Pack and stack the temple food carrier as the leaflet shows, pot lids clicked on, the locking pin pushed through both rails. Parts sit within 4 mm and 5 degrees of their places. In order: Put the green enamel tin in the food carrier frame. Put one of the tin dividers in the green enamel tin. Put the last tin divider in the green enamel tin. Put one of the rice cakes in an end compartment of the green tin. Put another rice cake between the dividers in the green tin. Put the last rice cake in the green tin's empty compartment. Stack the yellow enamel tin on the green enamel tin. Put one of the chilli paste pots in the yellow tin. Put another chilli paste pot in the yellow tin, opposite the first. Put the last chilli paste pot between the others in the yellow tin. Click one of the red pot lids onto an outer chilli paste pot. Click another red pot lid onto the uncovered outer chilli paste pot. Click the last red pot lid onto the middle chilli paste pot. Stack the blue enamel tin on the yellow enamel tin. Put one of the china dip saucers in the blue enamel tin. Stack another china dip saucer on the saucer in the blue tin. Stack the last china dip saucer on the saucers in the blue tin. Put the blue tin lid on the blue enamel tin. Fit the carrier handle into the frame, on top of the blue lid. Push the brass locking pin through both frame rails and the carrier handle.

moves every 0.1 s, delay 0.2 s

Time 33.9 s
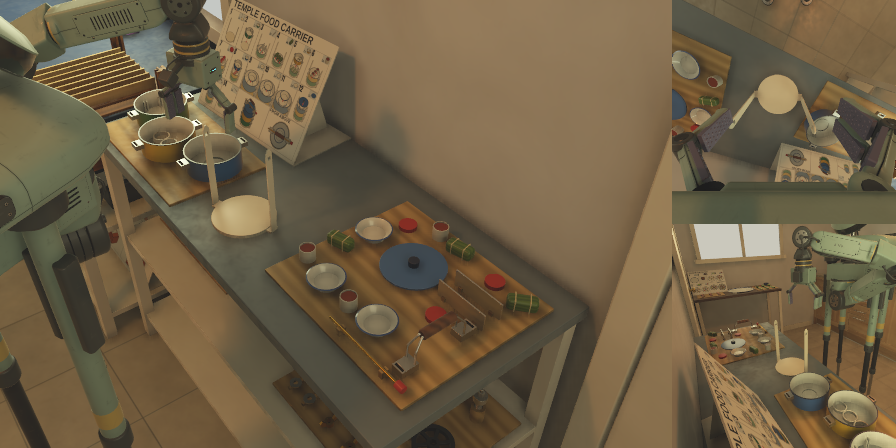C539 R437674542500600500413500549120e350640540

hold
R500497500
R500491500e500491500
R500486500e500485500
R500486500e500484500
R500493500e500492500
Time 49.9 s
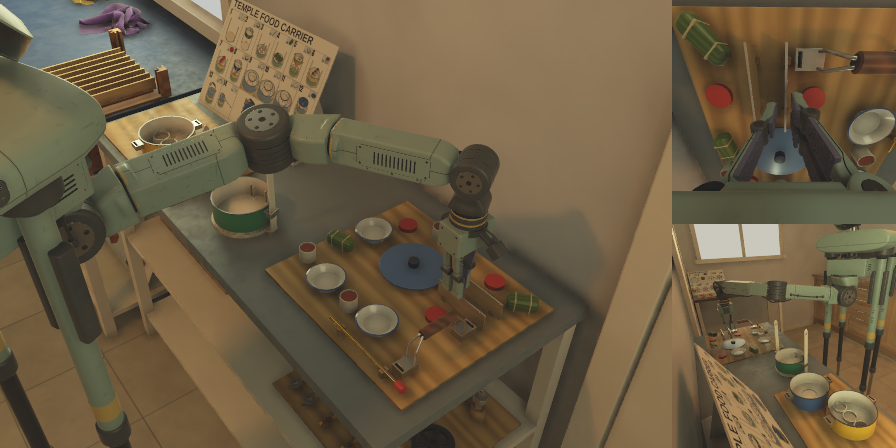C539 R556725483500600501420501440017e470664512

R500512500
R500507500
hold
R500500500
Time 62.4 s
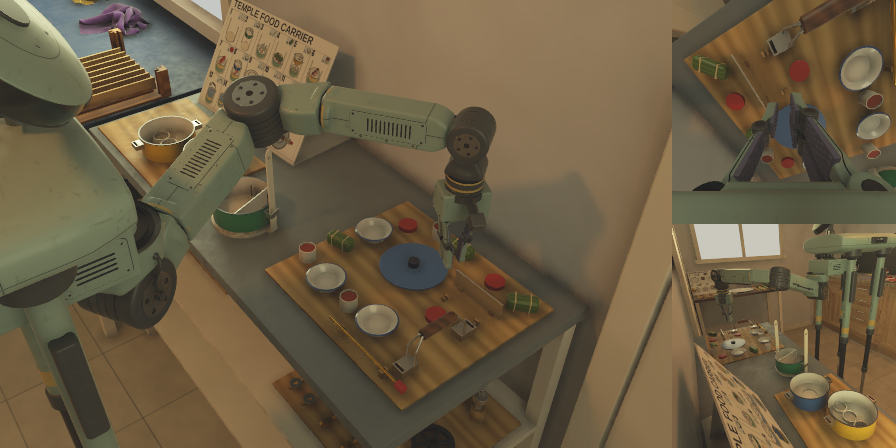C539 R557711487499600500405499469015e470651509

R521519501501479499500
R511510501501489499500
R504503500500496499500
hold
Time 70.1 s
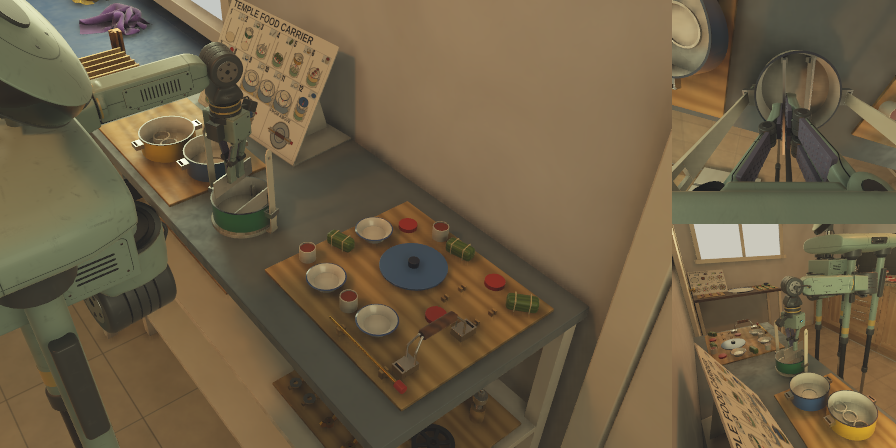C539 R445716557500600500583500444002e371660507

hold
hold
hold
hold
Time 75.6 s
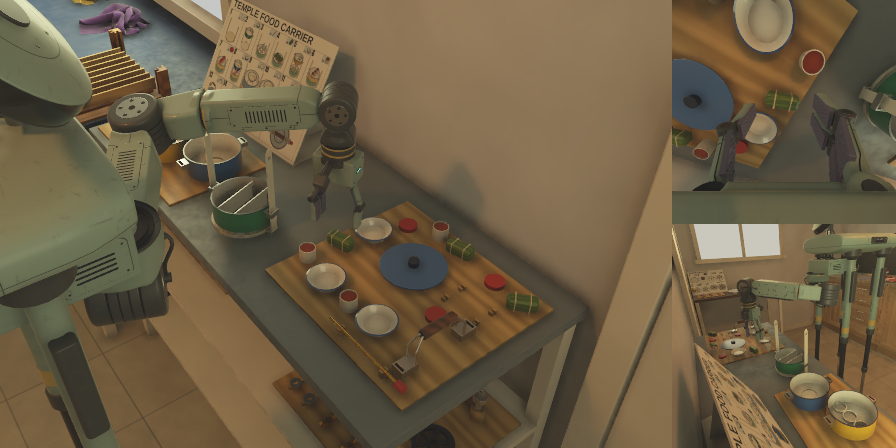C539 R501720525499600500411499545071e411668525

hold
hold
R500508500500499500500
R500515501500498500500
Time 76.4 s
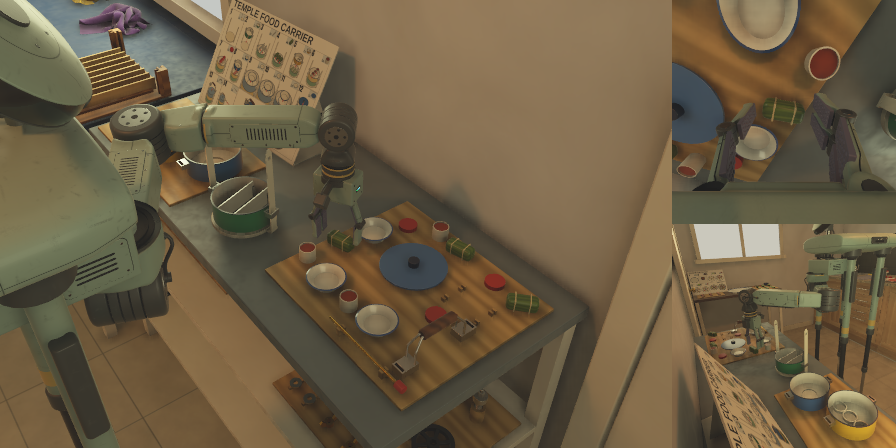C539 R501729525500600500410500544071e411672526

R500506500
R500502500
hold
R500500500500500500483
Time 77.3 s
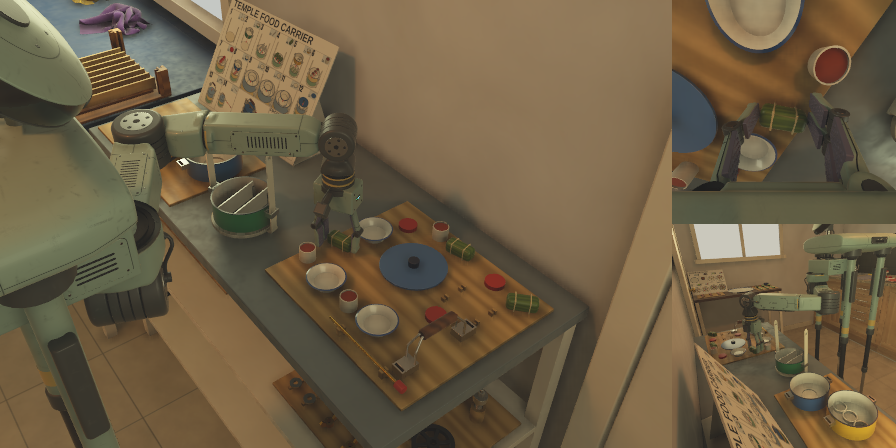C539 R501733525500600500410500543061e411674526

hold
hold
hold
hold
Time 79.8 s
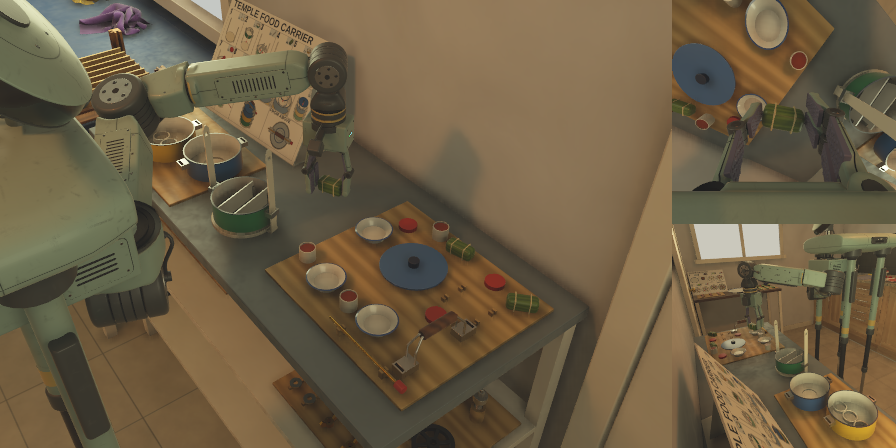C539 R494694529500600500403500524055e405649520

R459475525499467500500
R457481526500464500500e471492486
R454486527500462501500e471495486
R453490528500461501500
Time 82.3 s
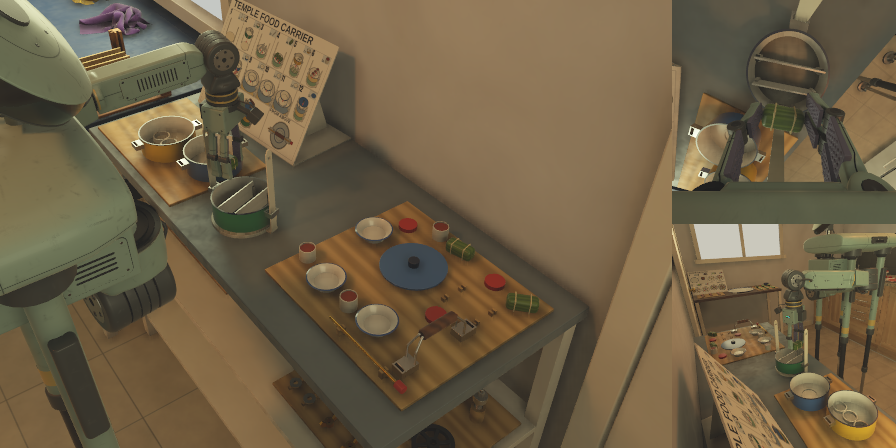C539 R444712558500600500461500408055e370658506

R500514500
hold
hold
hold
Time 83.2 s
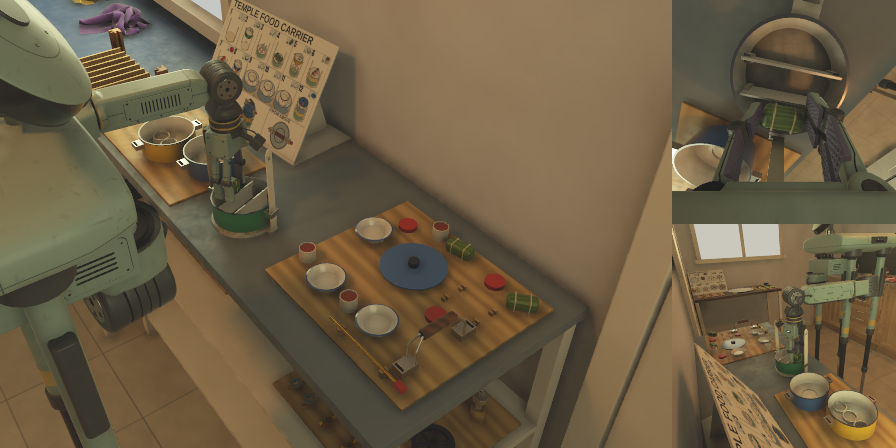C539 R444722558499600501461500408055e370662507

R500514500
R500515500
R501513499
R500509499
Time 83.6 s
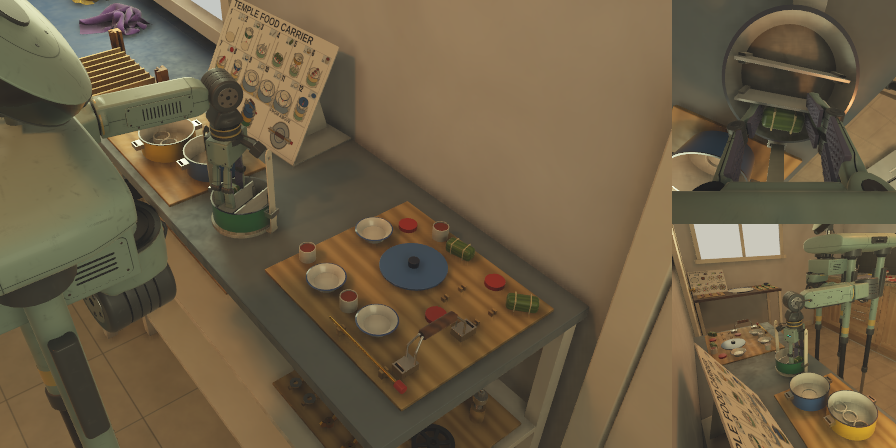C539 R444728558499600501461500408055e369665507

R500503500
hold
hold
R500500500500500500508
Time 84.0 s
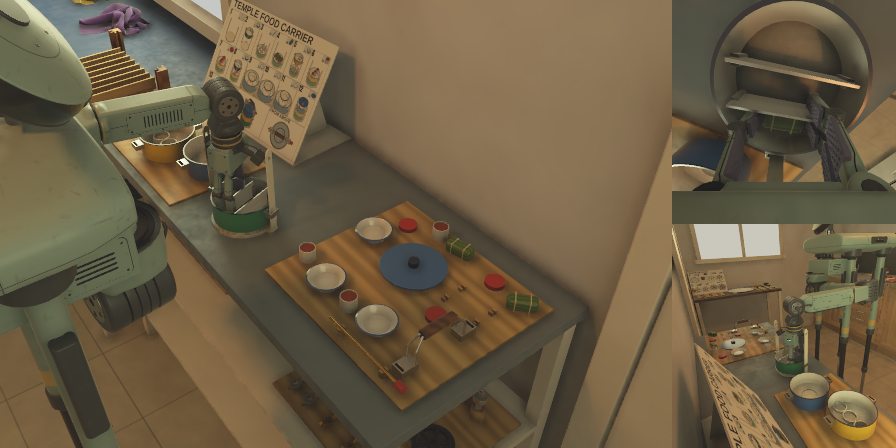C539 R444731558499600501461500408055e369666507

hold
hold
hold
hold
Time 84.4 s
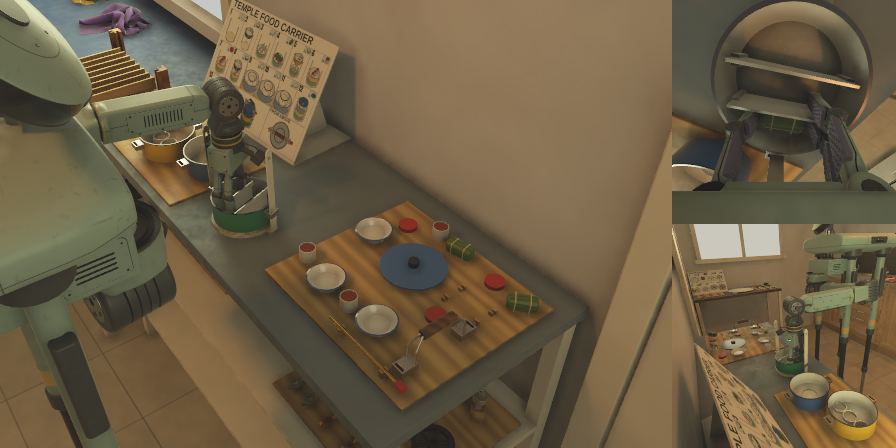C539 R444731558499600501461500408063e369666507

hold
R500490500
R500480500
R500473500
R500472500
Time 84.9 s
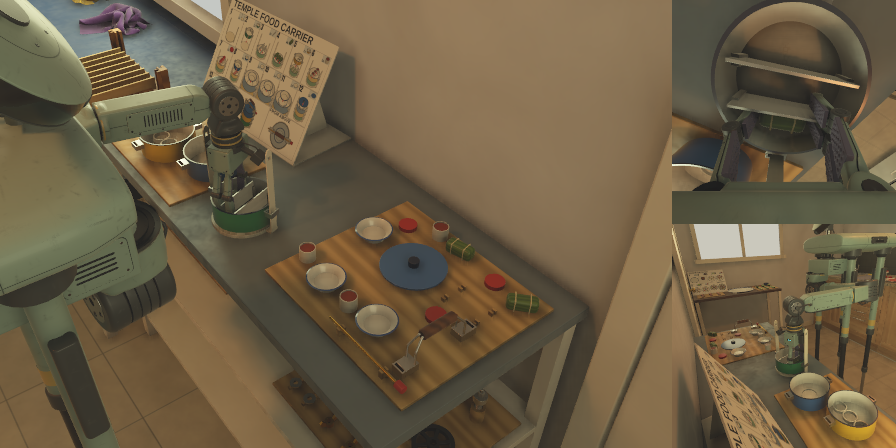C539 R444728558499600501461500408063e370664507

R500465500
R500457500
R502451499
R505449498499499500500
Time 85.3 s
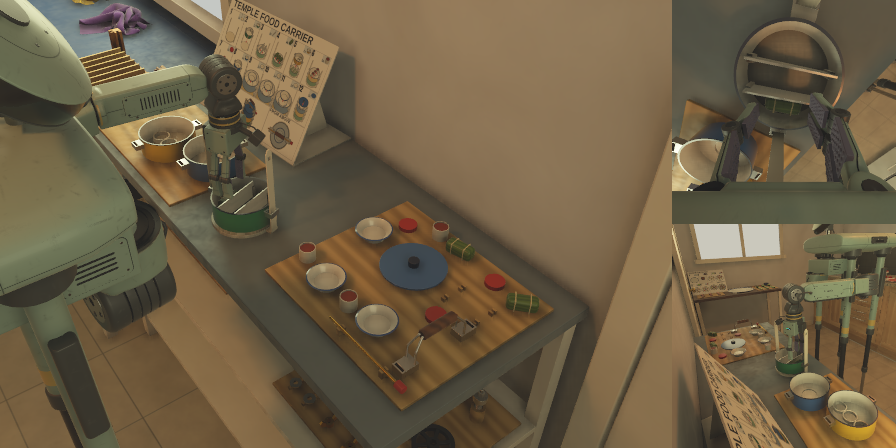C539 R444714558499600501461501408063e370657506

R511448497499497500500
R517449495499495500500
R525456491500493500500
R534462488500491500500e526483508
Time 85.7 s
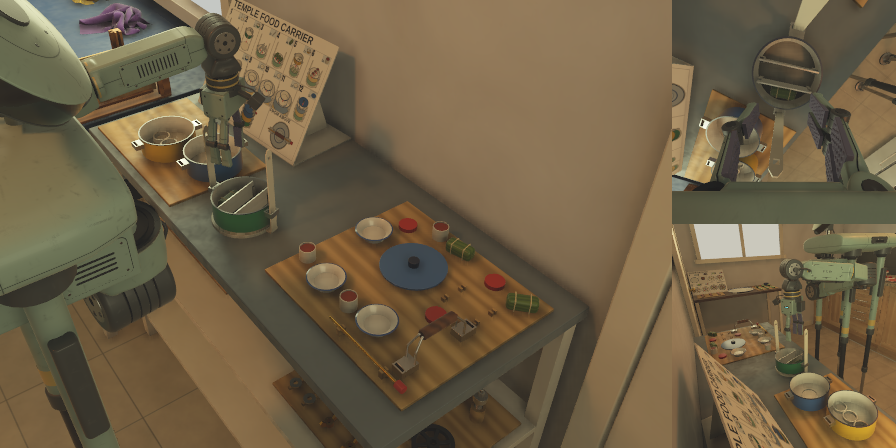C539 R447693557500600500464500407063e376646506

R543476485500489500500e530494514
R548490484500488500503e532497515
R551501482500487500500e533495513
R550509482500487499500e533495511
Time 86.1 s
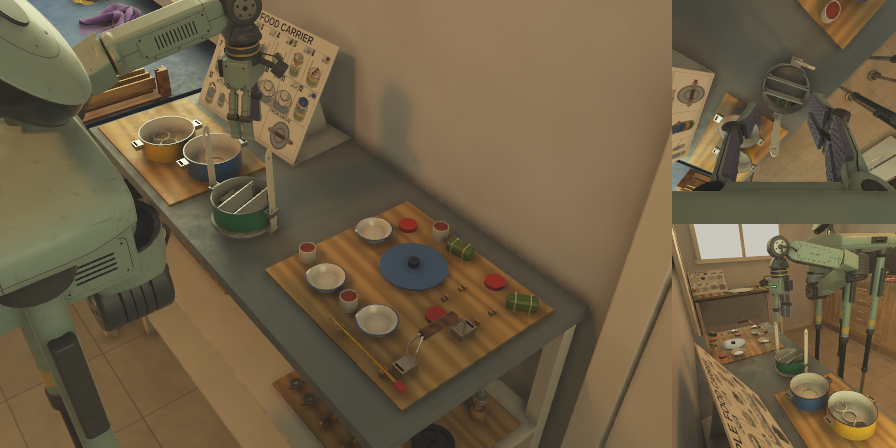C539 R462679552500600500477500403063e388641511

R549516483500487499500
R548520484500487499503
R546522484500488500500
R546523484500488500500
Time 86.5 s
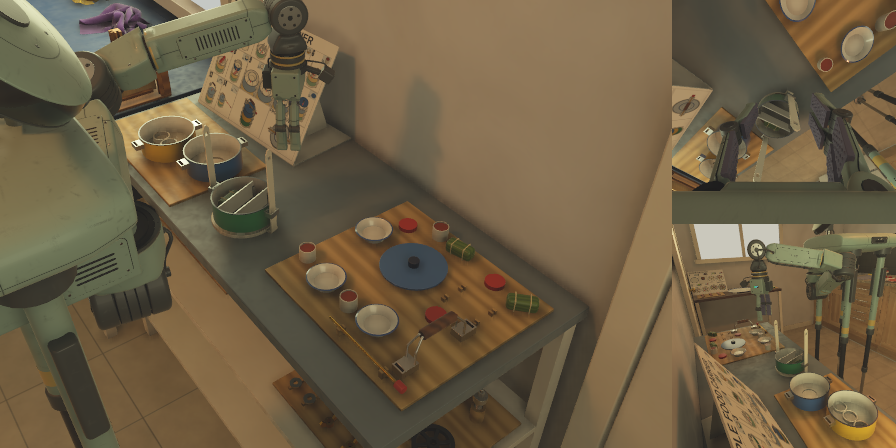C539 R484683545500600500496500400067e402640515

R547524484500488499500e537517513
R546524484500488499500e538521513
R546524484500488499500
R546523484500488499503
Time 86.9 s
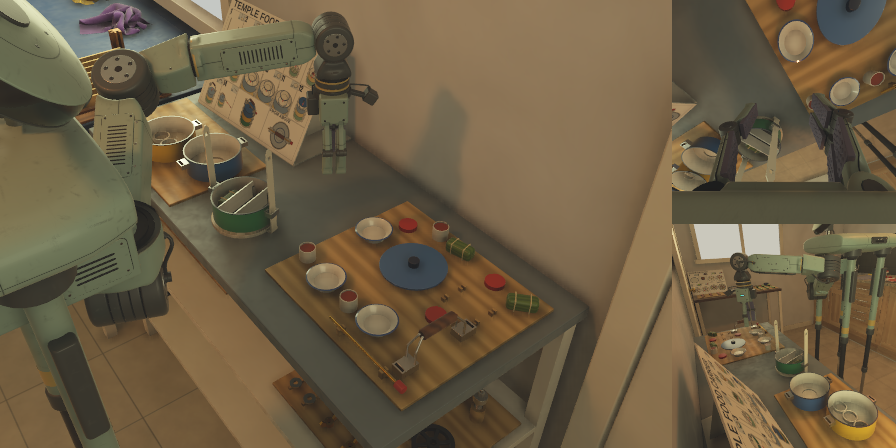C539 R503693538500600500514500401068e418645520

R545523484500488499503
R546524484500488499500
R546524484501488500500
R547524484501488500500
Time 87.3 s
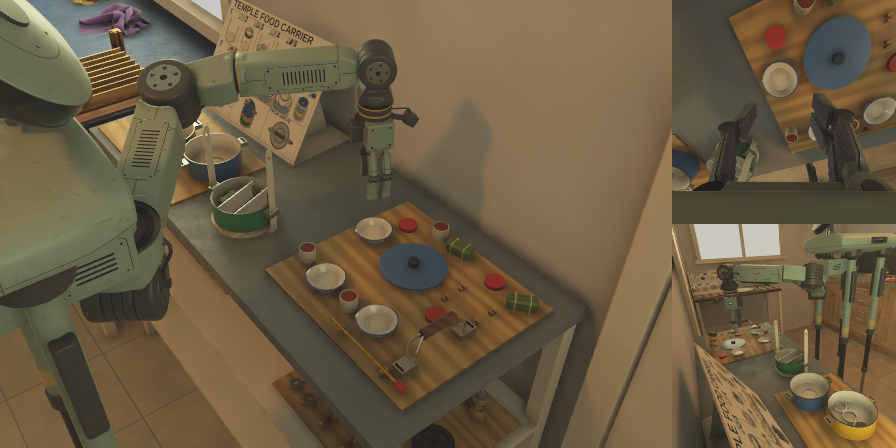C539 R523703532500600499532499405071e435649521

R547523484500488499500
R545523485500488499500
R544523484500488499500
R542522485501489499500
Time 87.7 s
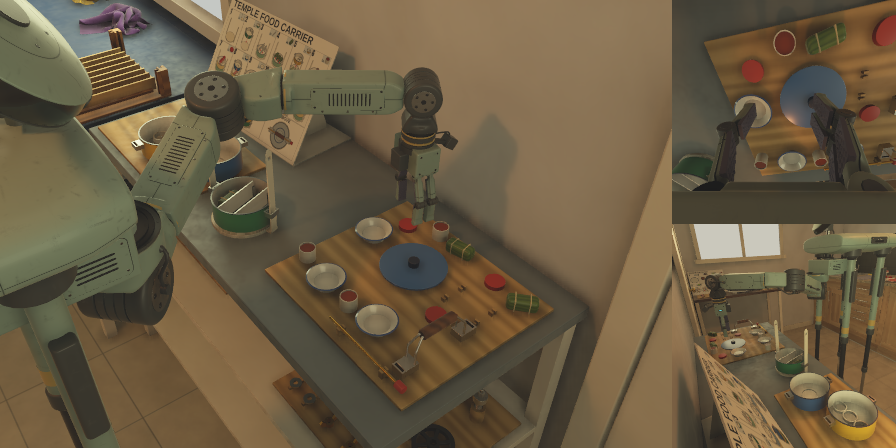C539 R543713525500600499548500412071e455654518

R535517488501491499500
R525512492501494499500
R512506497500497499500
R504503499
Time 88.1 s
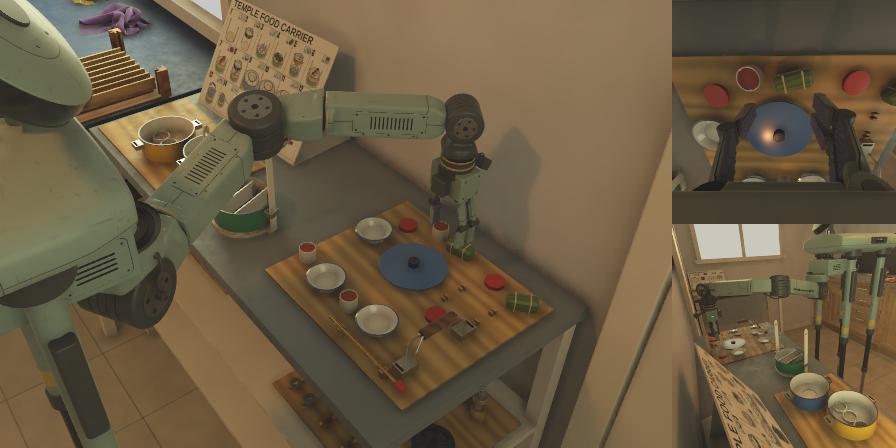C539 R559721519500600500561500421071e470659512

hold
hold
R500507501
R501514502501501500500
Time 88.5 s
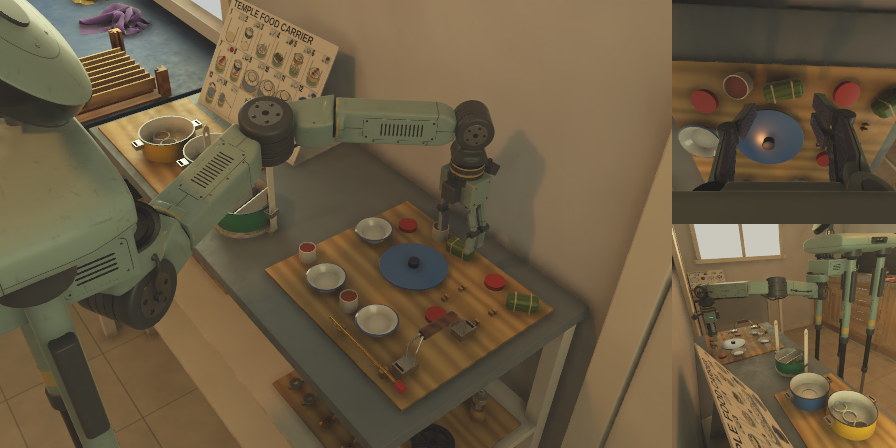C539 R561722519500600500562500421071e470660512

R500519502
R500518500
R500515500
R500512500
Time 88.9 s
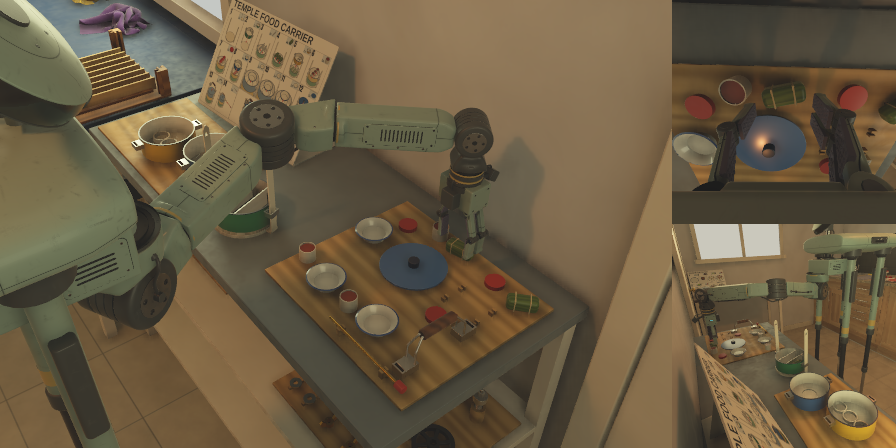C539 R561728519500600501561500421071e471663512

R500507500
hold
hold
R500499500500500500484
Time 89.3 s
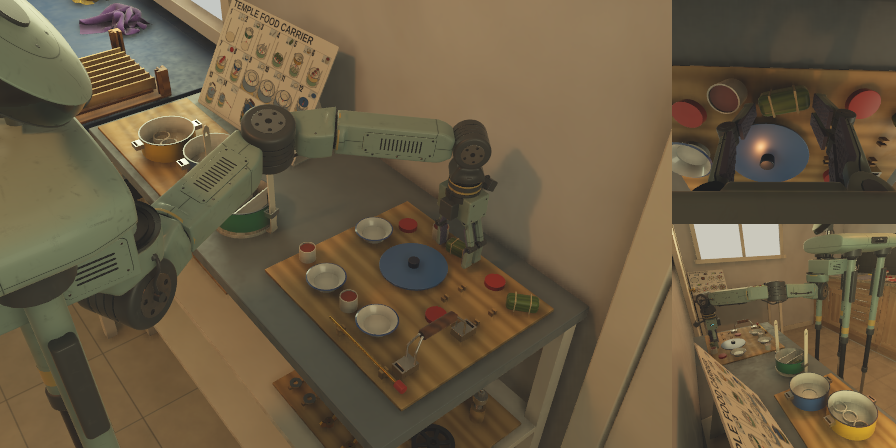C539 R561732519500600501561500421071e471664513

hold
hold
hold
hold
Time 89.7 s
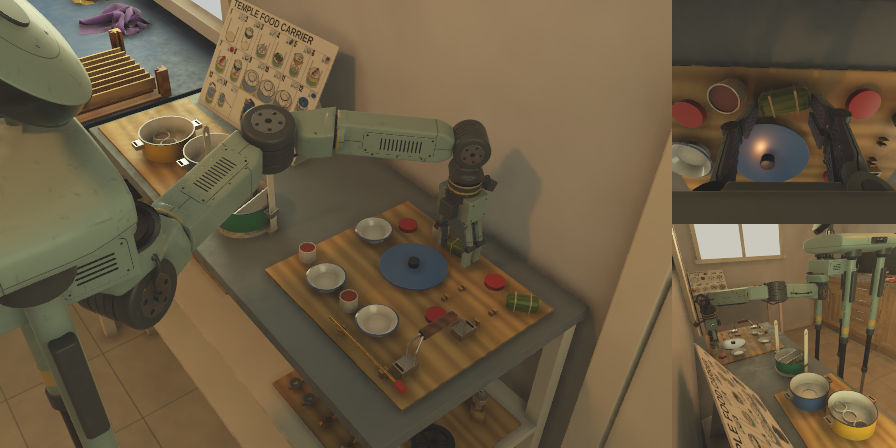C539 R561732519500600501561500421061e471664513

hold
hold
R500501500
hold
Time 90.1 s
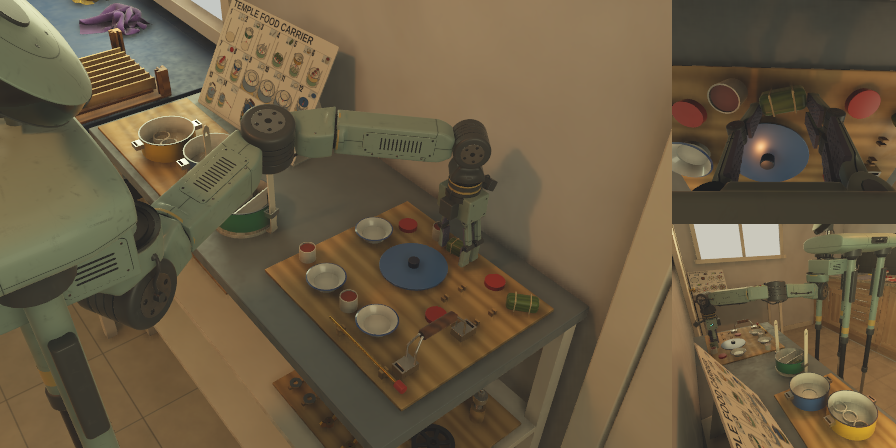C539 R561732519500600501561500421056e471664513

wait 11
R500492500
R500483500
R497475501500499500500
R491472502499496500500
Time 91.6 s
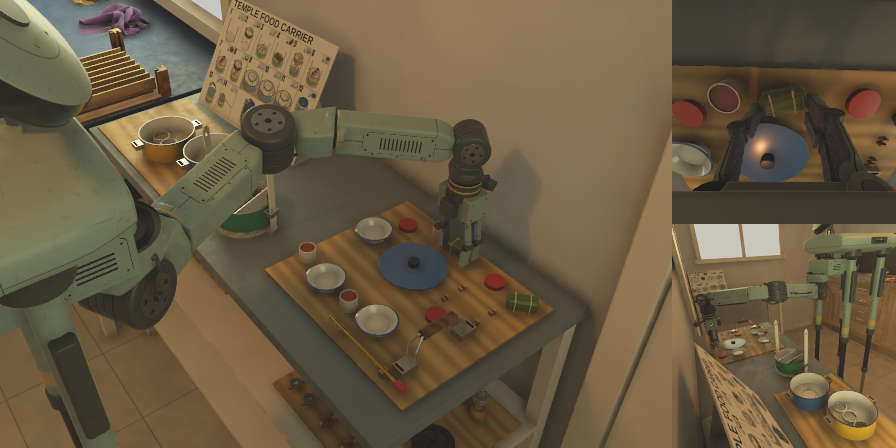C539 R561730519500600501561500421055e471663512

R480468506499491500500
R470466509500487500500
R461466512500483500500
R458469512500481500500
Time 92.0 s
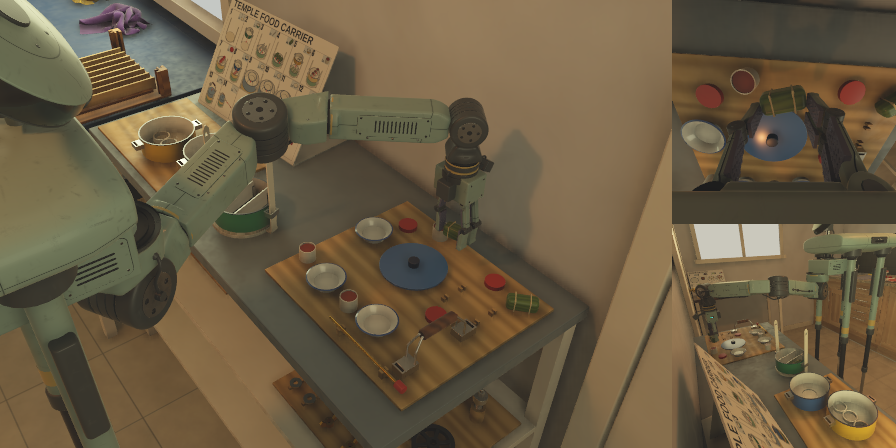C539 R555718521501600500568500427055e462655515

R454471514499480501500
R452473513499480501500e456487509
R453475513499479501500e456495509
R451476514499478501500
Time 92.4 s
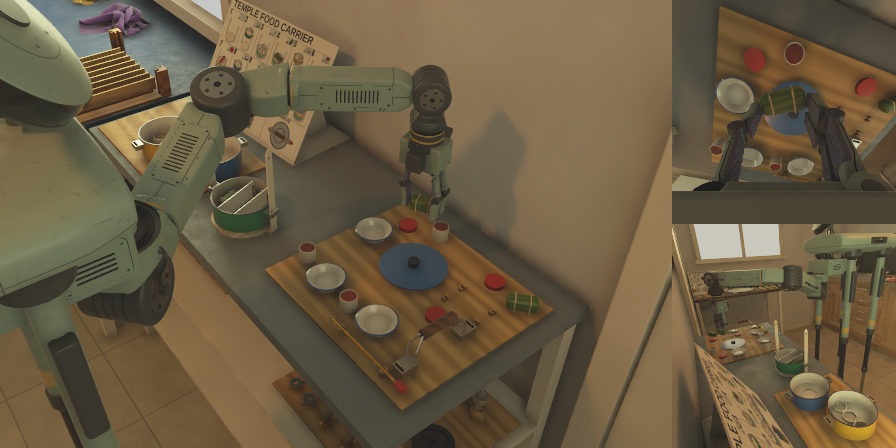C539 R537705526501600500585500448055e444646519

R451477515500478501500
R452478514500479501500e457497501
R451478514499479500500e457502501
R450479515499479500500
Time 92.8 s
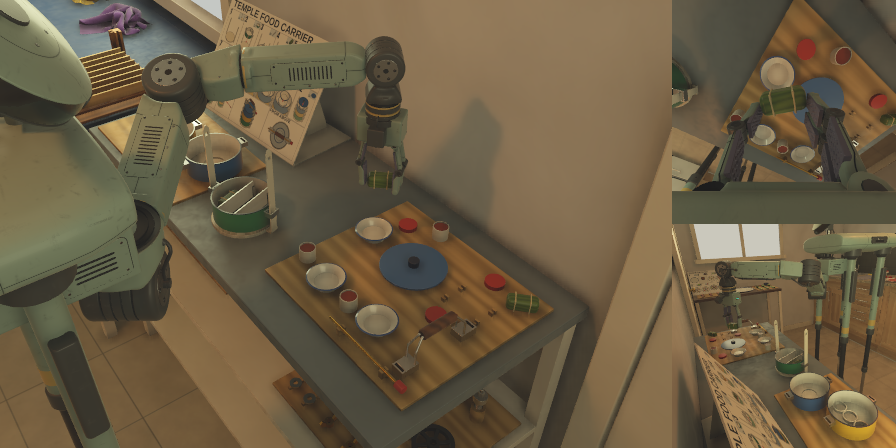C539 R517695531501600501597500476055e425643520

R451478515500478501500
R451478514499478501500
R451479514499479501500
R451480514500479501500e463498489
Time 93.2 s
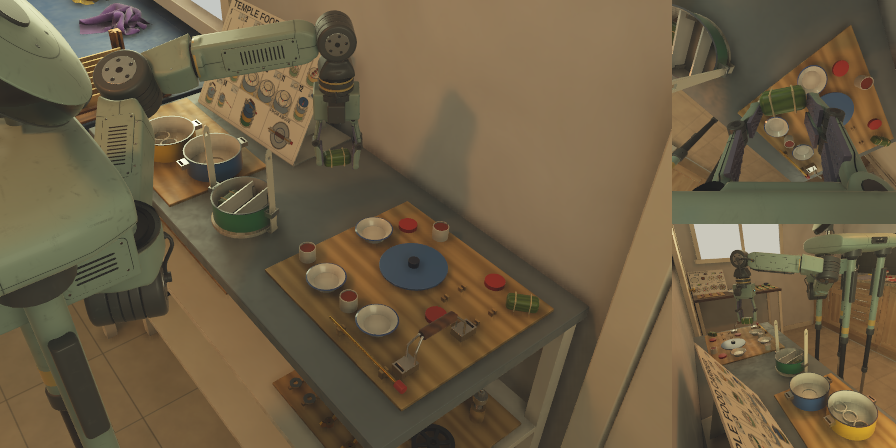C539 R496686537501600501600499508055e406639516

R451482514500478501500e465505491
R450484515499477500500e466508491
R449487516499477500500e467507489
R450491515500478501500e469508489
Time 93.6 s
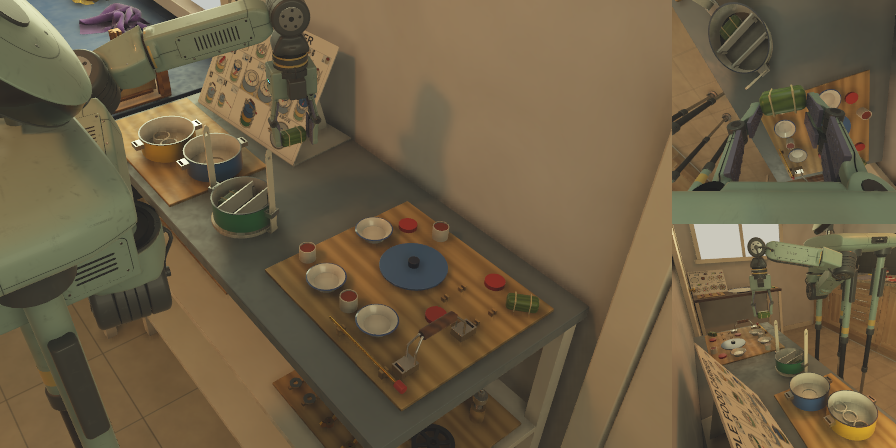C539 R475677543500600501592499539055e391640511

R455500513500481501500e472503486
R463508511500484501500e475500485
R476515507500490501500e483501490
R489516503500495500500
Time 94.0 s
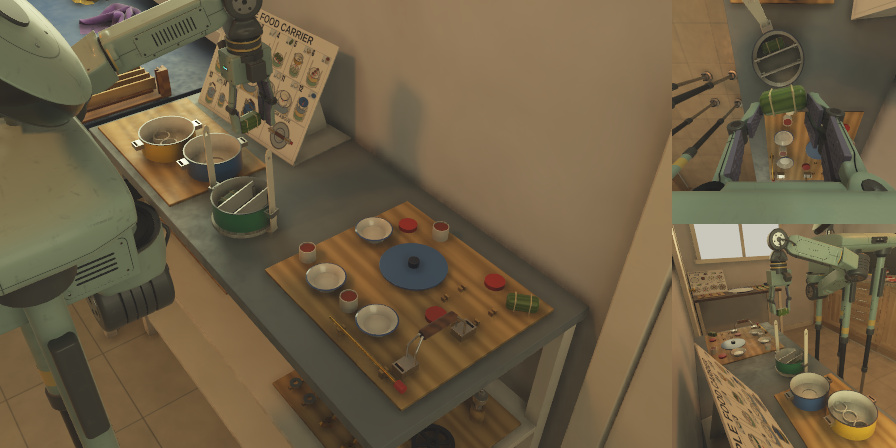C539 R455675548501600500577499564055e378642505

R496511501
hold
R500500500
hold
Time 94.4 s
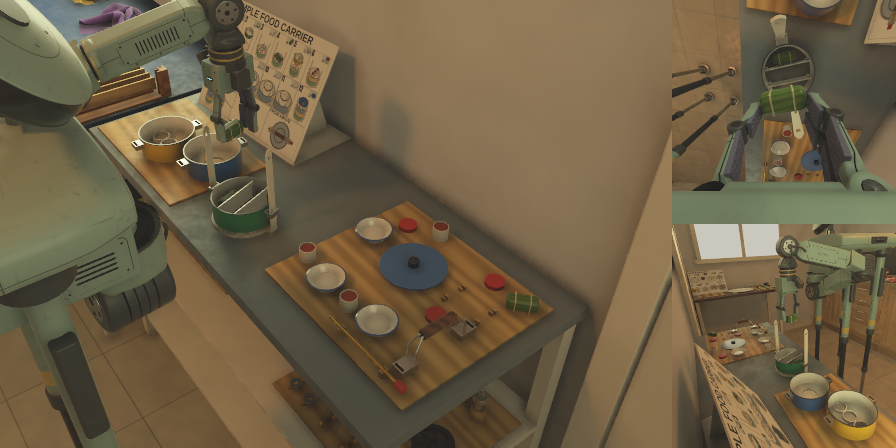C539 R450680549500600500572499570055e375643504

R501502500
R502511501
R502523501
R501535501
R501543501
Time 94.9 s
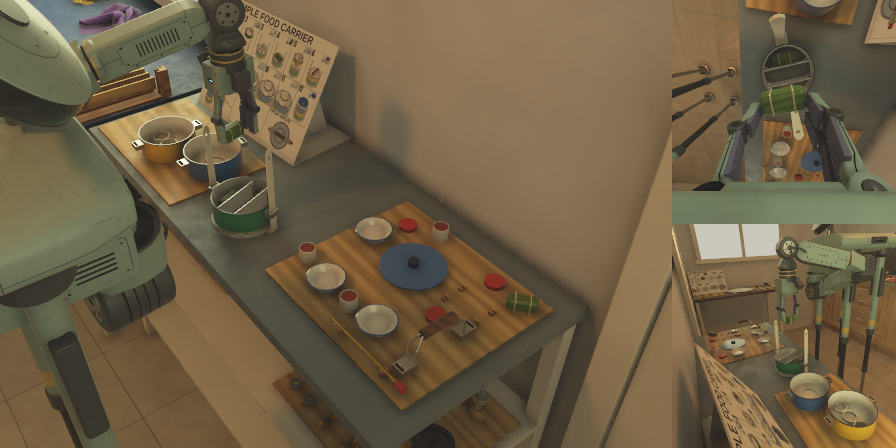C539 R451683550500600500572499569055e375645505

R500547501
R500547500
R500546500500500501500
R500543500
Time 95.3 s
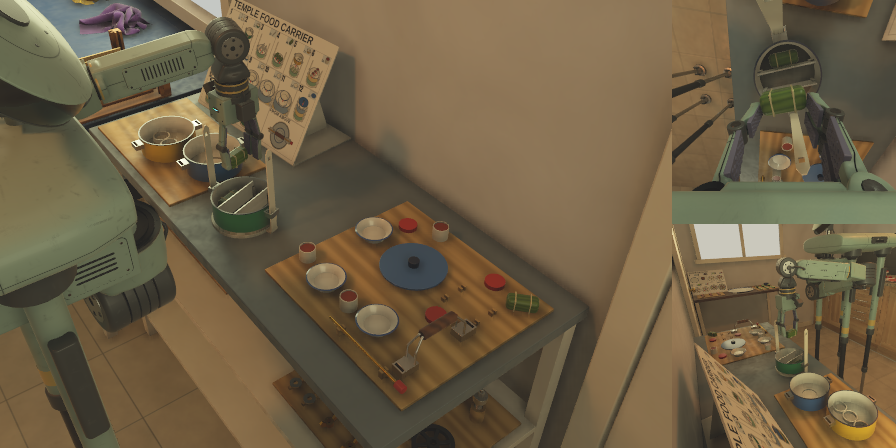C539 R451702550500600500572500569055e372654506

R500537500500500500500
R500526499
R500513499
R500504500
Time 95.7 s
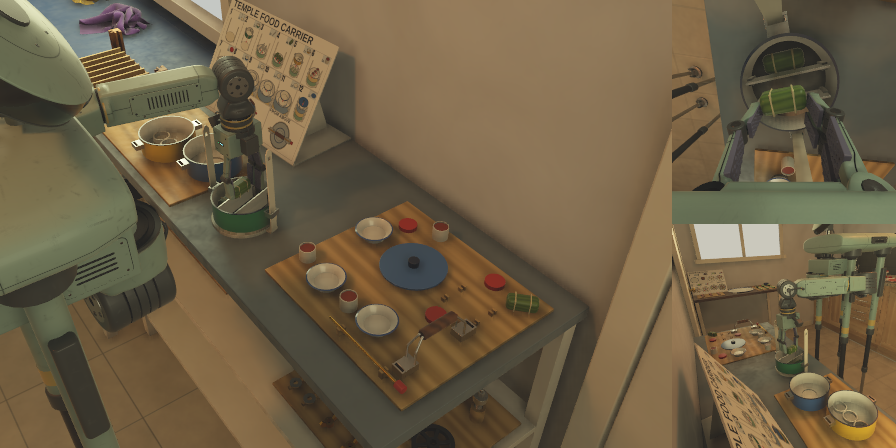C539 R451719550499600500572501569055e371660508

hold
hold
R500502500
R500506500e499508501
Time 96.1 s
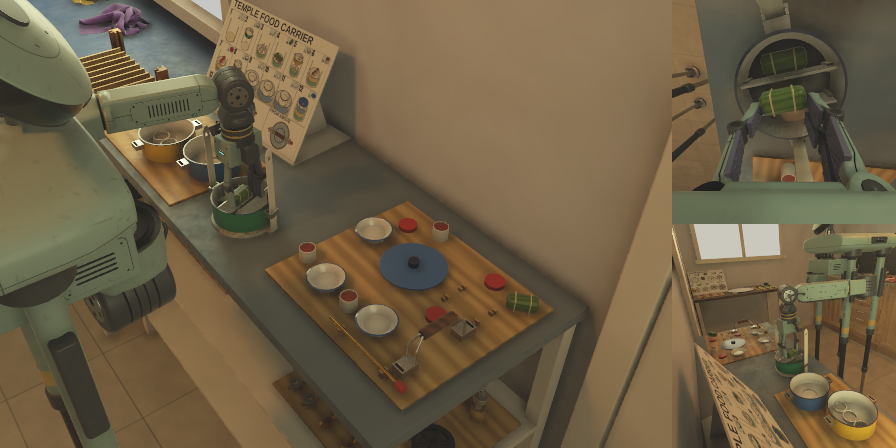C539 R451721550500600500572500569055e371661508

R499508500499500499500e499509501
R500509500
R500511500500500500500
R500514499
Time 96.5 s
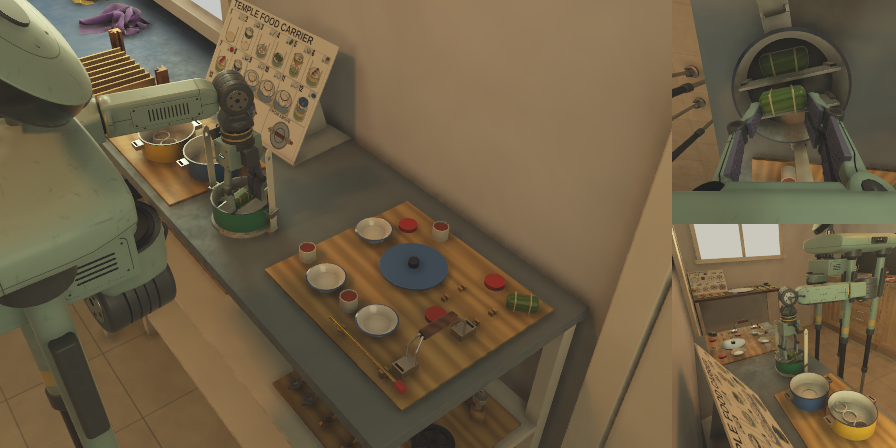C539 R451724550500600499572500569055e371664508

R499515499
R499513499
R499508499
hold
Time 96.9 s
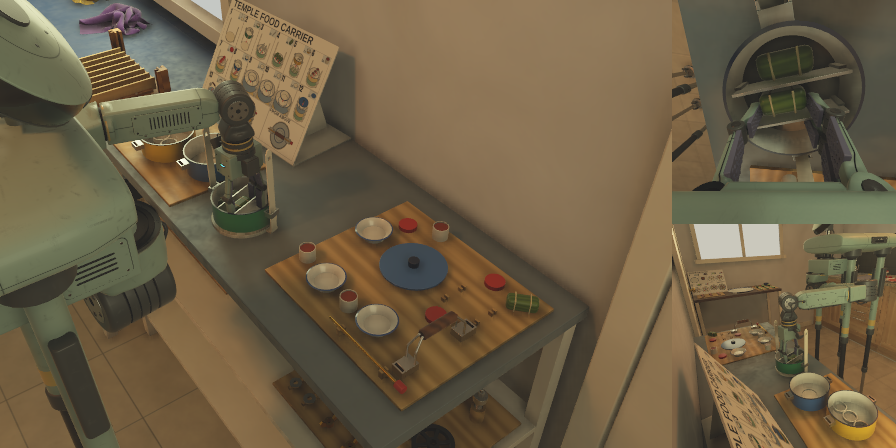C539 R451730550500600500572500569055e370666508

R500501500
R500501500
R500501500500500500508
hold
hold
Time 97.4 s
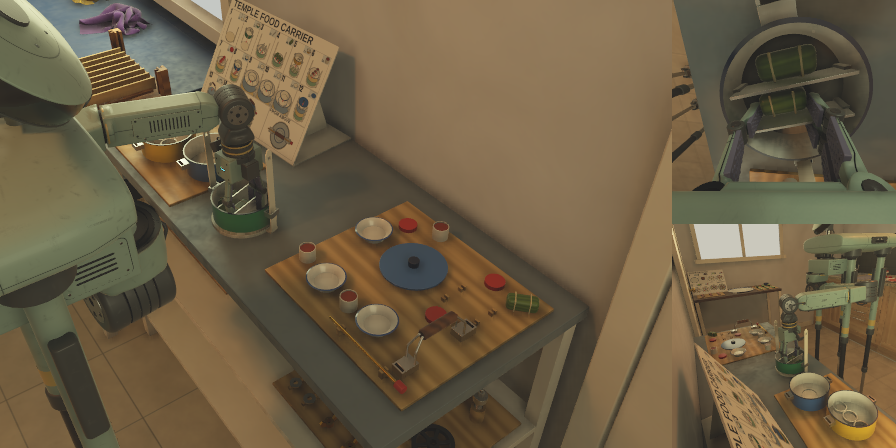C539 R451731549500600500572500569056e370667508

hold
hold
hold
R500490500
R500480500
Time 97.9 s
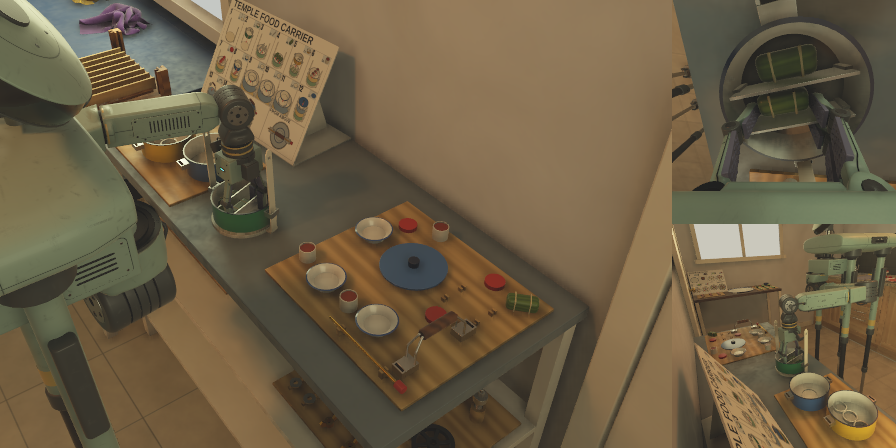C539 R451731549500600500572500569063e370667508

R500474500
R501472499
R506466497500501500500
R513461494500502500500
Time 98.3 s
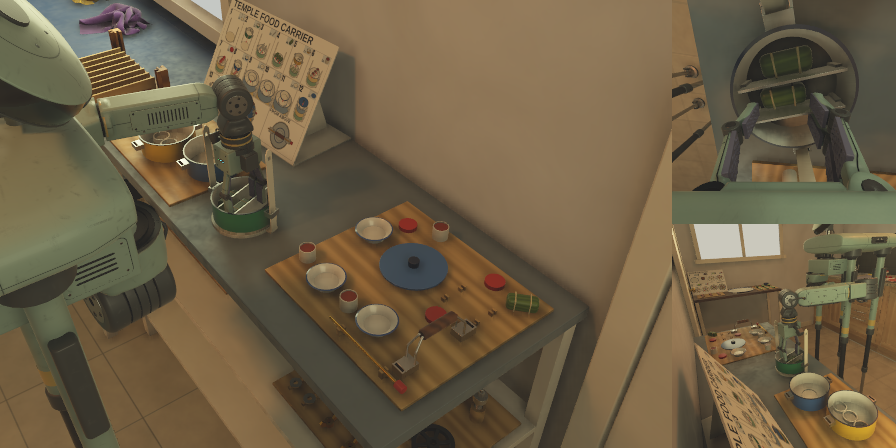C539 R451723550500600500572500569063e371662507

R524462488500504500500
R534466484500505500500
R541472481500506500500
R545476479500507500503e535488515
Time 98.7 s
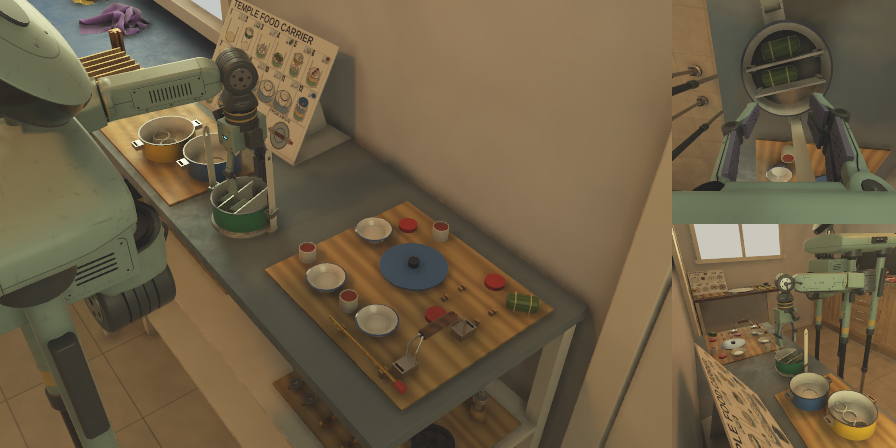C539 R458707546500600500575500566063e377653509

R545482478500507500503
R546485478500507500500
R547487478500507500500
R549488477500507500500
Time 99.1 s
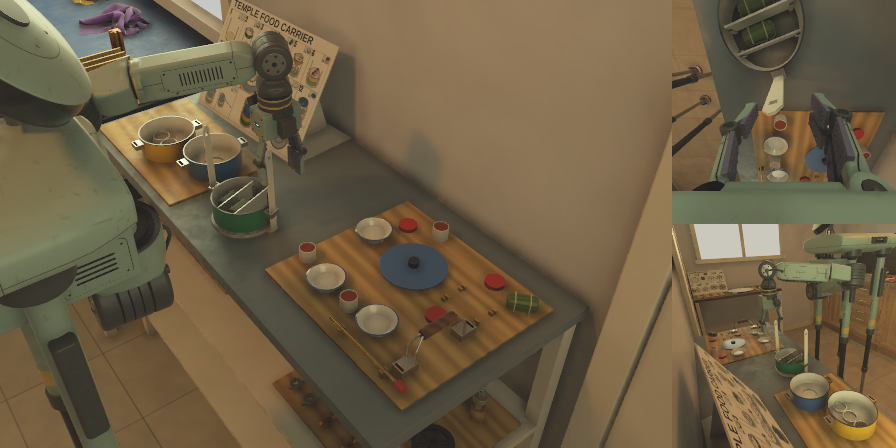C539 R477698537500600501581500559066e392648515

R549490477500507500500
R548492477500507499500
R547492478500507499500
R548491477500507499500
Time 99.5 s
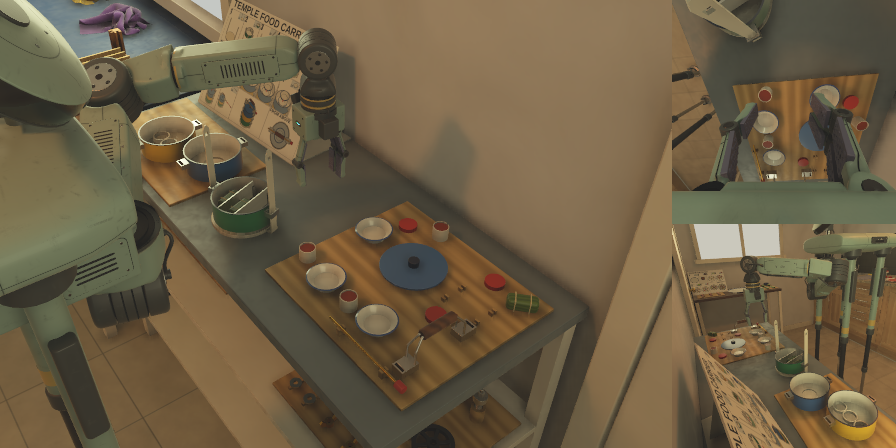C539 R497693528499600500586500550066e411644519

R549492477500508500500e549499500
R549492477500508500503
R547492478500507499500
R548491477500507499500
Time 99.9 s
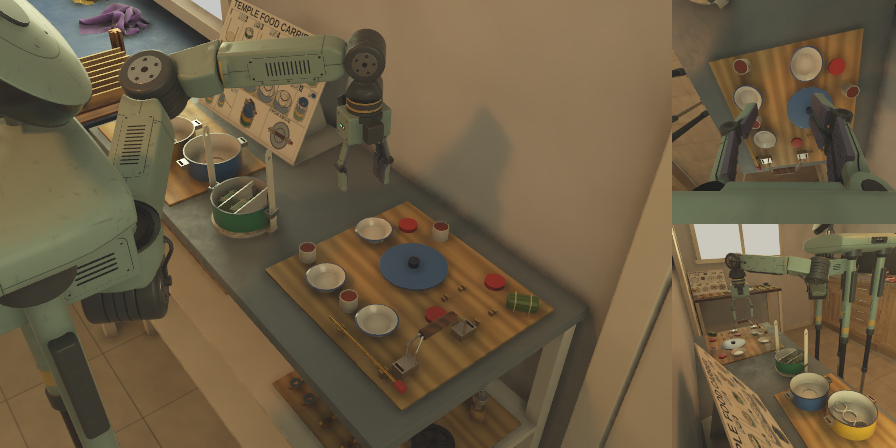C539 R518689518499600500592501540067e431643519

R549492476500507499500
R548493477500507499500
R548493477500507499500
R549495477501507499500
